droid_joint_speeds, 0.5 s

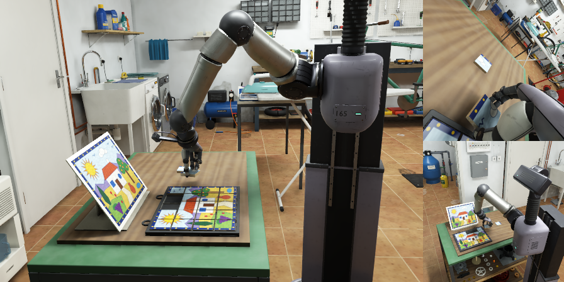R joints 133 24 -46 109 -8 -43 135, 210 -467 867, 8 0 -100, -100 -1 -8, 46, tips 13 11 104, 20 69 105, 6 69 105, -8 36 47. Torso joints 770. Base. Camera 1198 -40 1266, -91 -32 -27, -33 94 -4

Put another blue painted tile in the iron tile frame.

[-0.29, -0.08, 0.37, -0.64, 0.05, -0.32, -0.02, 0.62, 0.000, 0.000, 0.000, 0.000, 0.000, 0.000, 0.000, 0.000, 0.000, 0.000, 0.000, 0.000, 0.001, 0.000, 0.000, 0.000]
